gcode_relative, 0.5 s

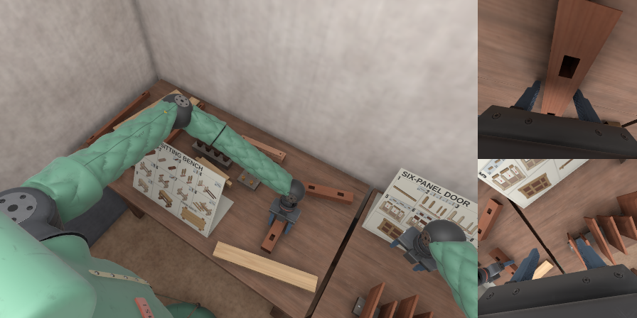R 762 -389 281, 9 2 -100, -14 -99 -4, 74. L 658 -14 20, -33 -8 -94, 25 -97 0, 64. Base. Camera 234 -222 1193, 38 40 -83, 71 -70 -1

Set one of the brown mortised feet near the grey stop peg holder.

T2 G91 G1 X-0.2 Y0.1 Z0.1 A-0.4 B0.2 C0.0 S33.8
